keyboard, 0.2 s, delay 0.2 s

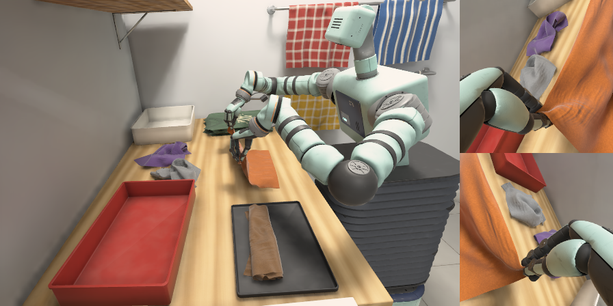R -10 361 1017, -14 99 -1, -80 -12 -59, 0, tips 12 38 105, 19 43 106, 3 35 103. L 12 374 758, -14 99 -1, 90 13 -42, 0, tips 11 -33 105, 14 -43 105, 3 -40 106. Base. Camera 1258, -2 43 90, 100 5 0

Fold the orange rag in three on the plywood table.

R> a15 f14 s1 L> a13 f12 l1
